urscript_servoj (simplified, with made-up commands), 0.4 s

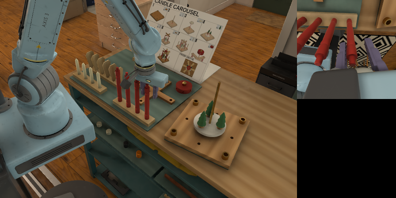R joints 55 21 34 134 -32 35 -38, 371 -150 153, 0 0 -100, 44 -90 0, 35. Torso joints 586. Base. Camera -30 -710 710, 45 61 -65, 81 -59 1
servoj([0.9583, 0.3590, 0.5989, 2.3452, -0.5500, 0.6118, -0.6589])
rq_move(132)
set_torso([0.586])
set_base([0.000, 0.000, 0.0000])

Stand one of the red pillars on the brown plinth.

servoj([0.9476, 0.3581, 0.5916, 2.3443, -0.5602, 0.6166, -0.6489])
rq_move(255)
